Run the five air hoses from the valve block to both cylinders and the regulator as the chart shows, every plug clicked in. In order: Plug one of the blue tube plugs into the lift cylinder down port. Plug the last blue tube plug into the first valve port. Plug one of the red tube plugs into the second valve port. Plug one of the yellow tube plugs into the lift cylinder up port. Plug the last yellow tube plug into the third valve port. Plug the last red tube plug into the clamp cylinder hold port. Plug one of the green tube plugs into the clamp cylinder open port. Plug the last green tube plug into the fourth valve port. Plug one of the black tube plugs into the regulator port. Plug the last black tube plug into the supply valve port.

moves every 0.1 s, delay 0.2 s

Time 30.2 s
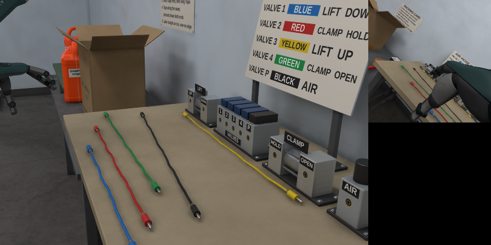C519 R399567501535588532572453551096t515488623i521606624m504606625e412471505

hold
Rm500498500
Ri498500500m500481499
Ri496500500m500456485
Ri495500500m501445462
Rm502459456
Ri498500500
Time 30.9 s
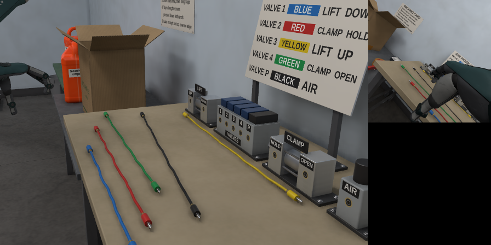C519 R399567501535588532572453551081t515488623i518606624m504562610e412471505

Rm501496487
Rm501498493
Rm500500495
B500500496
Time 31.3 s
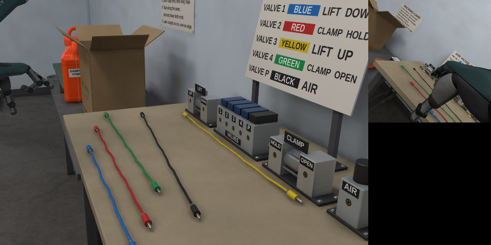C519 R399567501535588532572453551072t515488623i516605624m506544578e412471505

B500500486
B500500472
B500500458
R501500499 B500500445
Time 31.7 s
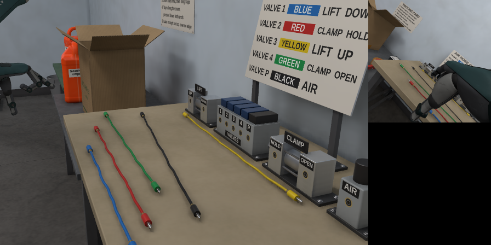C519 R401567498536588530573453549072t515488623i516605624m506544574e414471502

B500500435
B500500427
B500500423
B500500421
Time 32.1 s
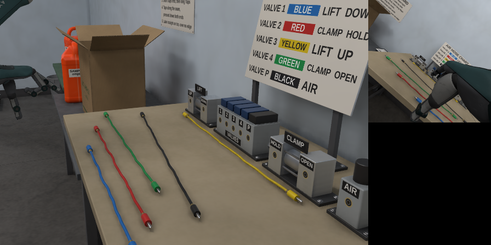C519 R410567485541588523581453535072t515488623i516605624m506544574e423471487

B500500422
B500500426
B500500432
B500500441
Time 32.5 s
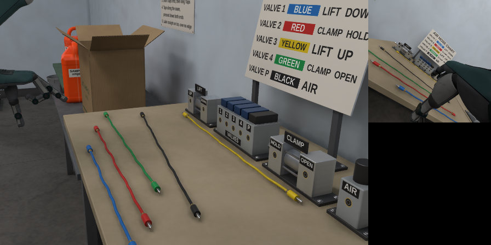C519 R417567468545588514587453516072t515488623i516605624m506544574e430471466

B500500452
B500500465
B500500480
B502500495
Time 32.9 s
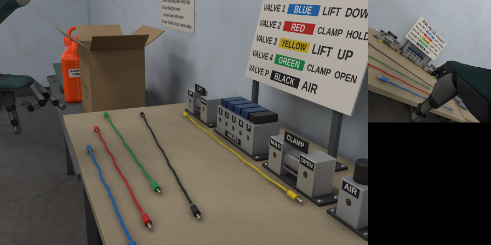C519 R420567456547588507588453504072t515488623i516605624m506544574e432471452

R500500501 B512500511
B526501527
B541502541
R503501501 B552502551
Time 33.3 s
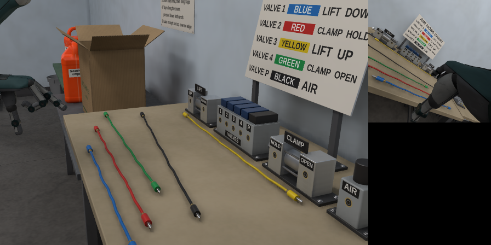C519 R423567458547588508588452506072t515488623i516605624m506544574e437471455

B560503557
B562503561
B558503558
B550502549
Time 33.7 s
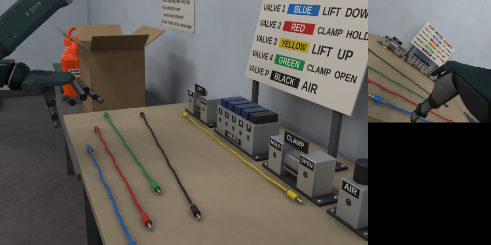C519 R444567474545588516586453519072t515488623i516605624m506544574e457471474

B538502537
B524501523
hold
hold
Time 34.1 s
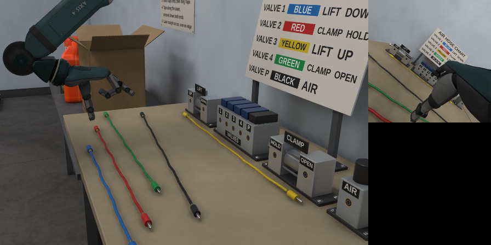C519 R456567489542588521583453529072t515488623i516605624m506544574e469471489

hold
R500500499
hold
hold
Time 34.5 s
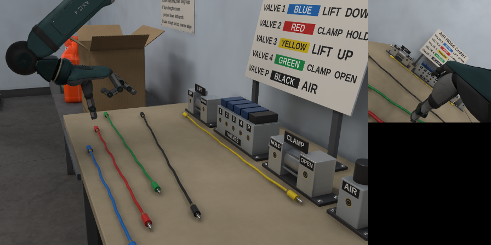C519 R456567488543588521583453529072t515488623i516605624m506544574e469471489

hold
hold
hold
R508500504t500503501i500497501
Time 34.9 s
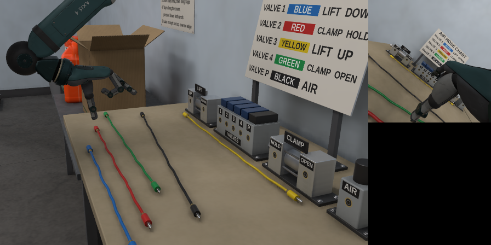C519 R456567488543588520583453529072t515488623i516605624m506544574e469471489

R517500508t500512501i499489501
R528499513500500503500t500511501i500489501
R533500515499500506500t500512500i500487497
R527504512498501509500t500509496i500488489
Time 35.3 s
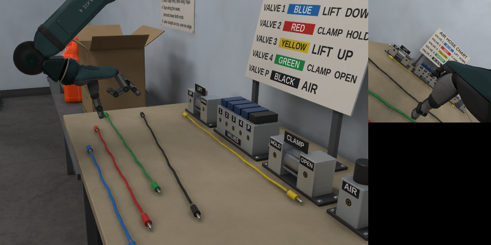C519 R462567491542589521584454529057t515497625i515595625m506544574e470465490

R512509504498502512500t500511489i501486483
R487510492498503514500t501512483i501489486
R466508481498504515500t501510486i501490493
R454509476497505516500t501512491i501490498
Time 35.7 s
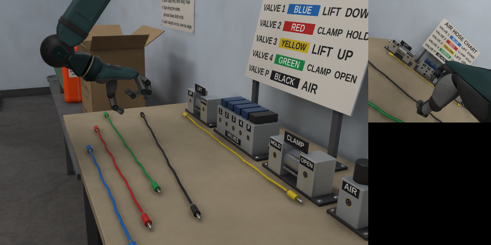C519 R467570493528594518591468528034t516512615i516578609m506544574e471455490

R453512475497506515500t500510497i500495500
R457521478498506514500t500505499i501495500
R463530482498505513500i500497500
R472533489498502510500
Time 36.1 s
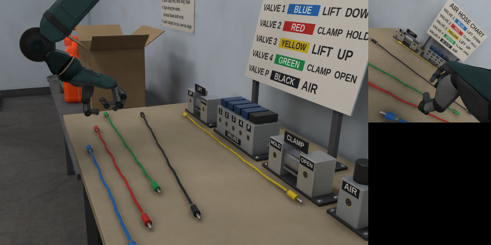C519 R448576483509599513597489521019t517523606i517570608m506544574e472462486

R481531496498500507500t500502500
R489523503499497504500t500504500i500499500
R495516506500496502500t500501500i500498500
R498508505t501503499i501495498m500500498
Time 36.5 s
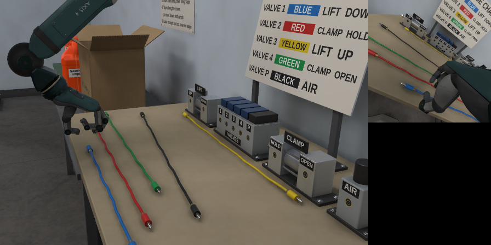C519 R438588481498599511598500521016t517525606i517567608m506544574e470473487

R499503502500499500500t500501499i500498499m501500500
Rt501504499i501497499m500500498
Rt500500501i499502501m500500501
Rt500500501
hold
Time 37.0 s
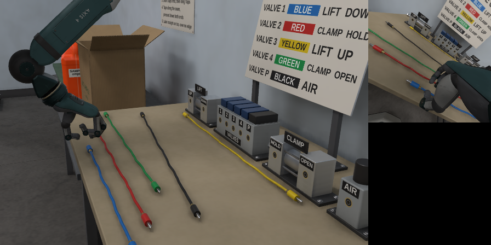C519 R438591482498599511597500523011t517528606i518564607m506544573e469474489

Ri500501500
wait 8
R501505505500497500500t500502500i500499500
R501510510499494500500t501505498i501495498m500500498
R501513513499493500500t500502499i500498499m500500501
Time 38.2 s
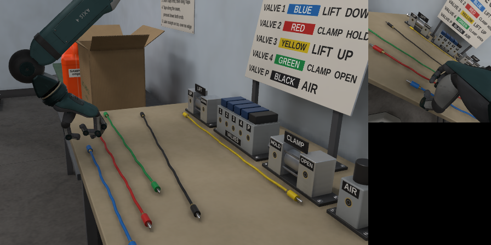C519 R438591482497599511597500523013t517528606i517566608m506544574e468474489

R501513514500493500500t501505498i501495498m500500498
R501513512500494500500t500499500i500499500m500500501
R500511508500496500500t500503499i500496499m500500498
R500510504500498500500t500498502i500502502m500500502
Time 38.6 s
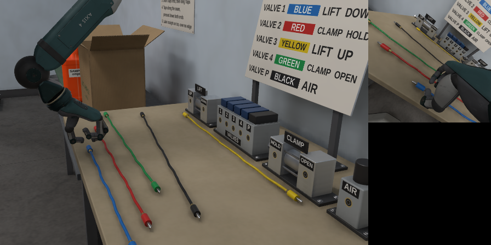C519 R438596487497599510594500533006t518532605i518562606m506543573e465477496

R499508501i500502502
R495505498500499500500
R490502496
R492500497
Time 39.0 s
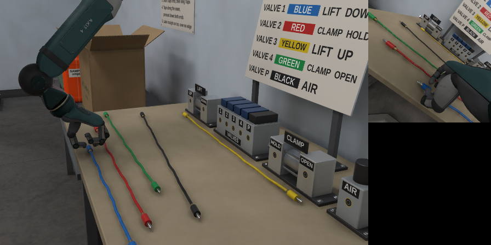C519 R438600489496599510594500535008t518531606i518563608m506543574e463479496

hold
hold
hold
hold
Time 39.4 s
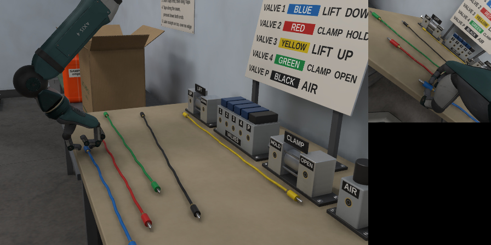C519 R436600488496599510593500536008t518530607i518564608m506543575e463481497

R500501500
R500504500
R500505500
R500505500
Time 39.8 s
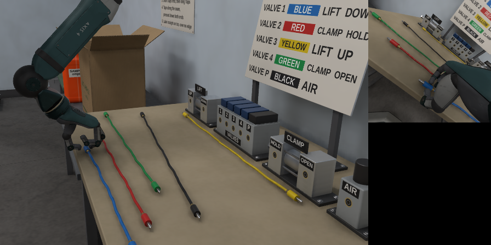C519 R436600488496599510593500536008t518530607i518564608m506543575e462481497

R500505500
R500505500
R500505500
R500500500
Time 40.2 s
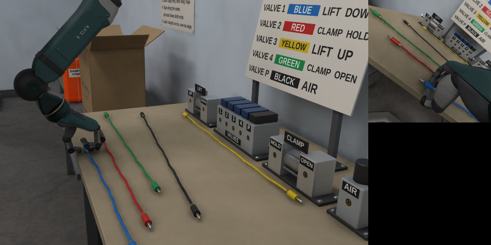C519 R436603488496599510593500536008t518530606i518564608m506543575e462483496

Ri499500500
hold
hold
hold
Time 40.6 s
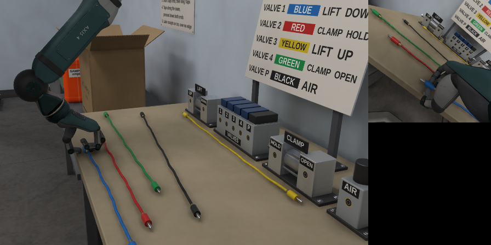C519 R436603488496599510593500536008t518530606i518564608m506543575e462483496

hold
Rt500505500i501495500
R500501500
hold
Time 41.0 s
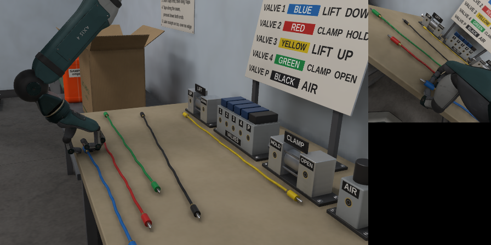C519 R436603488496599510593500536007t518531606i518563608m506543575e462483496

Rt500499500i499500500
Rt500505497i501493497m500500498
Rt502513492i503486492m500500497
Rt502518489i504482489m500500497
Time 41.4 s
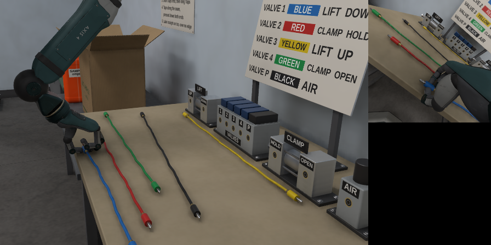C519 R436603488496599510593500536003t518534606i518560607m506543574e462483496

Rm500500497
Rt503518490i500482489m500500497
Rm500500497
Rm500500497
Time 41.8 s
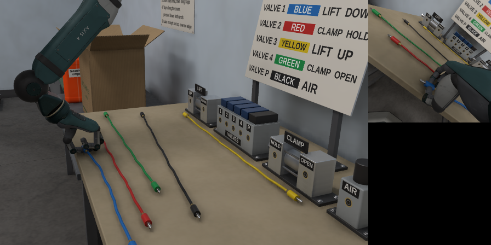C519 R436603488496599510593500536000t517536604i519558607m506544570e462483496

Rm500500497
R500499500
R500492500500501501500i504482488m500500497
R501482500501502502500
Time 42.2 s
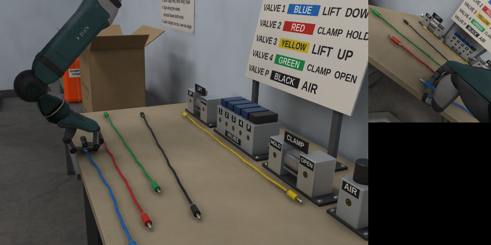C519 R435603488496599510593500536000t518536605i518558607m506544566e462483496

R505472503503506504500
R510467508505511508500m500501498
R517464514507516512500
R522464519508520515500
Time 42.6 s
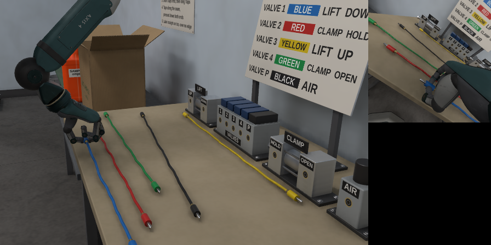C519 R437593489491599514596504528000t518536605i518558607m506544564e465472498

R527470523508523516500
R529479526508524516500
R531486528507525516500
R531491529506525516500
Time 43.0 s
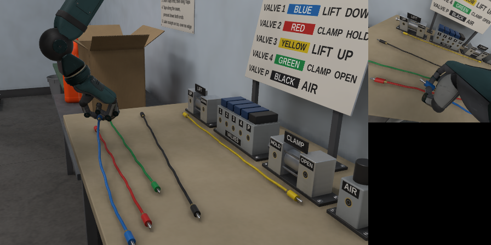C519 R447580499477593530597524499000t518536605i518558607m506545563e466447500

R531495528504526516500
R530498527503527516500
R530499528502527515500
R531500529501527514500
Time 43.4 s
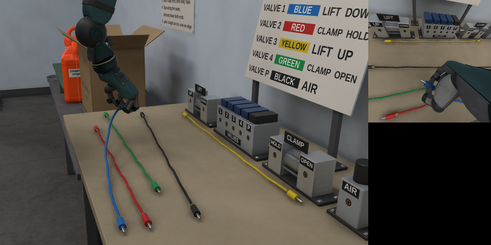C519 R459578512471584546582546467000t518536605i518558607m506545563e462435503

R532501530500527513500
R532501531499527512500
R533503532498527511500
R533504532497525510500
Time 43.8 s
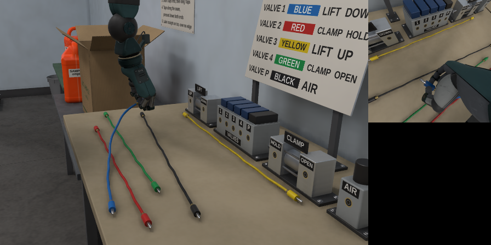C519 R472578525476579557554559441000t518536605i518558607m506545563e460432506

R531506529497520508500t502517491i504481487
R528506524498515505500
R523505516499509503500
R517503510499504501500
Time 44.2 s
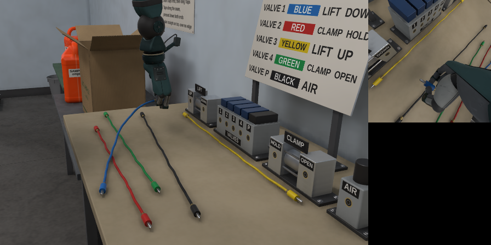C519 R485580537485579560527561426000t518536605i519558607m506545563e459438509

R509502504500502500500
hold
hold
hold
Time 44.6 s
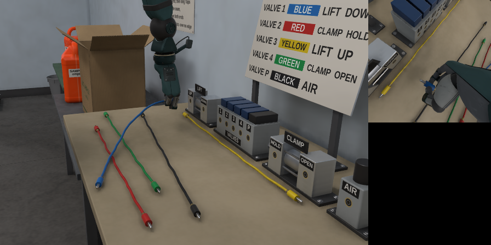C519 R490581540487579560523561424000t517536605i519558607m506545563e459440509

hold
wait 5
R501500500
R505501502
R510503504
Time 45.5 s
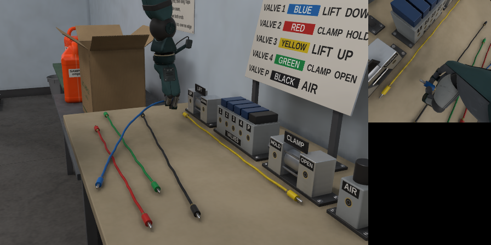C519 R490581540487579560523561425000t517536605i519558607m506545563e459440509

R516506506
R521508508
R526510510
R528512511
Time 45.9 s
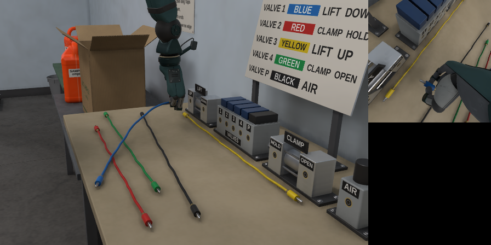C519 R496583542487579560523561425000t517536605i519558607m506545563e461445508

R524515510
R517515507
R511513504
R508509503t504517491i504481486
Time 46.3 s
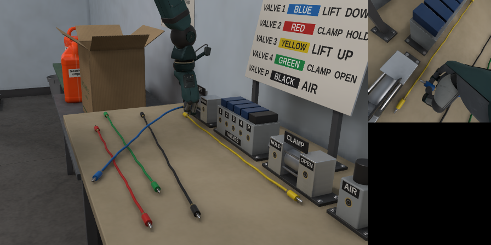C519 R505589546486579560523561424000t517536605i519558607m506545563e462457507

R504505501
hold
R500500500
hold
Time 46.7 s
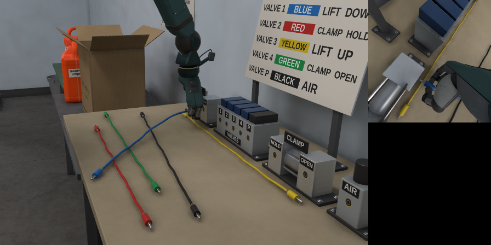C519 R507591547487579560523561424000t518536605i519558607m506545563e462461507

hold
hold
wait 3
R502500501
R504500502499501501500
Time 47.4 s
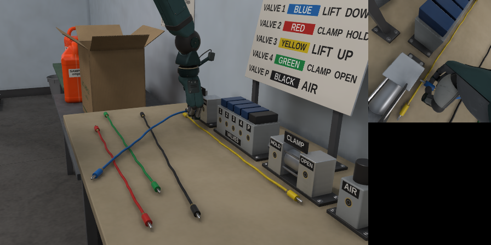C519 R507591547487579560523561425000t518536605i519558607m506545563e461461507

R504500502
R504499502
R504500502
R504500501
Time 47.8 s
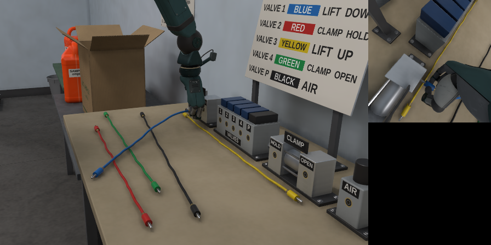C519 R509591548487579560522561424000t518536605i519558607m506545563e461463506

R504500501
R504500501
hold
hold
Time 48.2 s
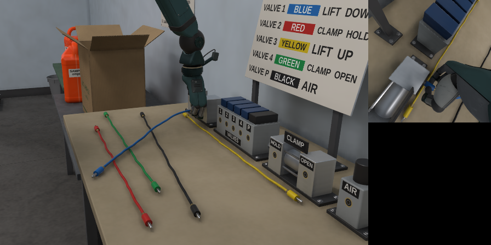C519 R510591549487579560522561424000t518536605i519558607m506545563e461464506

hold
hold
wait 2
R502499500
R504499501
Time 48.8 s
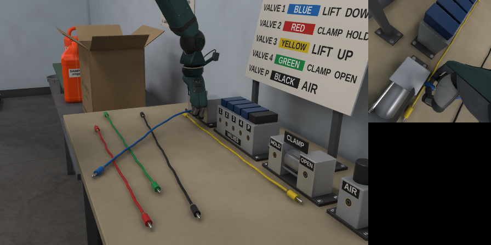C519 R510592549487579560522561424000t518536605i519558607m506545563e461464506

R505499501500501500500
R507499503
R508499504
R506499503
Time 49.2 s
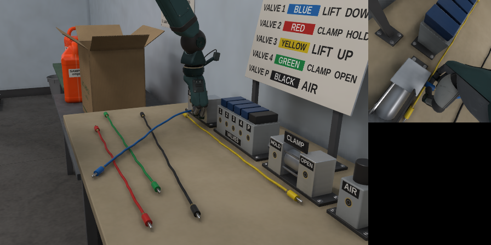C519 R512591549487579560522561424000t518536605i519558607m506545563e461465506

R504498501t503513494i503485491
R502499500t501504498i501494497
R500500499t500499500i500501500
R499500499t500497500i499503500
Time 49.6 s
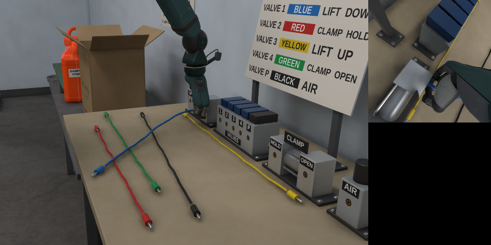C519 R512591549487579560521561424001t517535606i519558607m506545563e461466506

Rt500497500i499504500
R497500498500498500500i500502499
R494500497500497499500
R493500496501496499500i500501500m500499504
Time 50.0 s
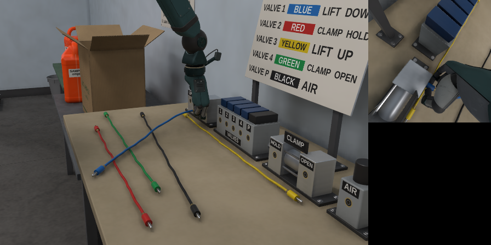C519 R512591549487579560522561424007t517532606i518562607m506545563e462465506

R493500496501496499500t501499500i500502501m500499507
R493500495500496499500m500499507
R494500495500497499500m500500506
R496499497m500500504
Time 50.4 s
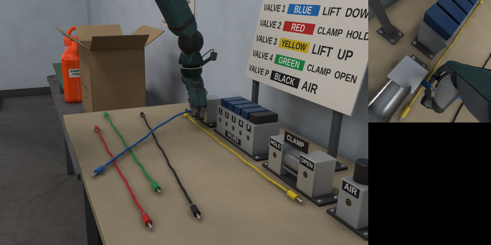C519 R509591547485579560527561426008t517531606i518563608m506543569e462462506

R498500499500499500500m500500503
Rm500500502
Rt500505500i500495500
hold
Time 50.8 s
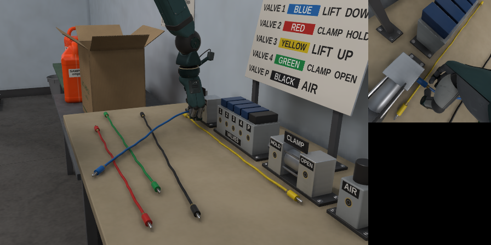C519 R507591546484579559529561426008t518531606i518564608m506543573e462461506

Ri500495500
Ri501495500
Rt500496500i501495500
Ri501495500
